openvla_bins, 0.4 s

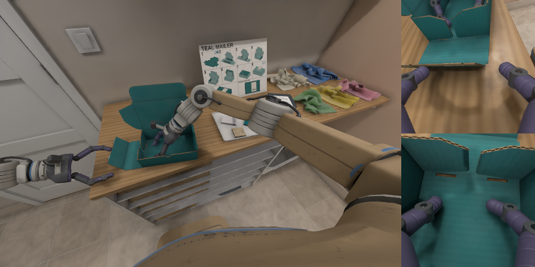R -190 66 560, -66 61 45, -23 -73 64, 53, tips 0 -40 145, 0 30 145. L -336 108 489, 80 0 60, 33 83 -44, 85, tips 0 46 146, 0 -56 144. Base. Camera 483, 0 -66 -75

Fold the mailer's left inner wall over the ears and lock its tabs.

128 128 129 128 128 128 151 128 124 128 128 132 128 144 109 130 145 133 140 128 128 123 128 128 129 128 128 128 128
